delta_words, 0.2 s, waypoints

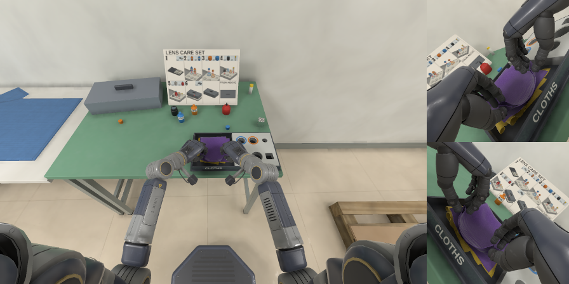R 52 612 409, -22 90 39, -46 -44 77, 6, tips 15 37 124, 21 59 125, 4 57 125, -12 56 122, -28 59 109. L -47 610 409, 26 89 37, -52 45 -72, 6, tips 15 -37 124, 21 -57 125, 4 -57 125, -12 -57 121, -28 -58 109. Base. Head 0 52. Camera 1499, 0 78 62, 100 0 0

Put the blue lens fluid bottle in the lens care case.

R left 1 near 1 tipleft 1 open 9t500493500i500505500m500507500r500508500l500507500 L up 1 near 1 tipaway 0 open 10t500507500i500493500m500493500r500492500l500492500 E500499
